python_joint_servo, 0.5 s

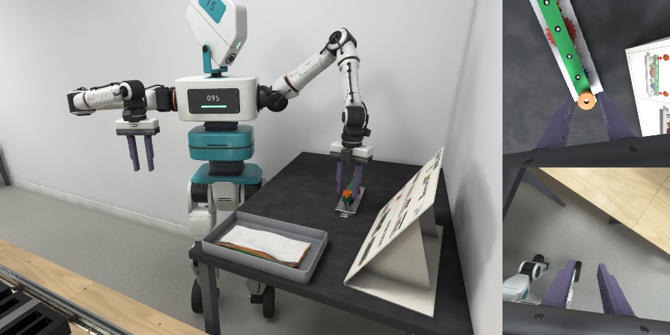R joints 94 51 -80 120 99 -100 67, 382 -204 183, 0 -1 -100, 4 -100 1, 40. L joints -16 134 -27 111 130 -41 144, 328 495 84, 0 0 -100, 56 83 0, 44. Torso joints 393. Base. Camera 1315 287 538, -93 -12 -35, -11 99 -3
right.servo_j([1.644, 0.896, -1.400, 2.087, 1.719, -1.751, 1.169])
right.gripper.move(0.040)
left.servo_j([-0.275, 2.332, -0.466, 1.943, 2.268, -0.707, 2.507])
left.gripper.move(0.044)
torso.move(0.393)
base.move(0.000, 0.000, 0.000)

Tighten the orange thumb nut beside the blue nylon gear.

left.servo_j([-0.281, 2.344, -0.475, 1.943, 2.290, -0.696, 2.572])
left.gripper.move(0.004)
